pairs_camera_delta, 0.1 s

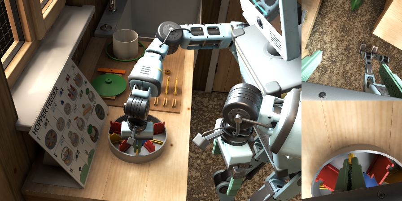R -50 179 1318, -3 74 67, -100 -2 -3, 3. L 176 165 850, -4 74 67, -15 -67 73, 110. Base. Camera 1082, 4 -74 -67

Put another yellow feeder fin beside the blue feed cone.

R: position x=+0 y=+0 z=+0 grip=+19 | L: position x=+0 y=+0 z=+0
